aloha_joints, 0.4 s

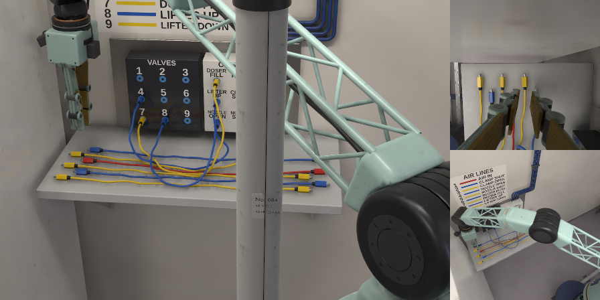R joints -41 66 47 2 66 -41, 828 706 110, -1 3 -100, 99 -16 -1, 22. Torso joints 244. Camera -681 174 856, 87 10 -48, 11 -99 -1
[-0.717, 1.153, 0.828, 0.027, 1.148, -0.709, 0.13, 0.244]

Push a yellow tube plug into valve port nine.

[-0.726, 1.198, 0.818, 0.030, 1.102, -0.811, 0.13, 0.244]
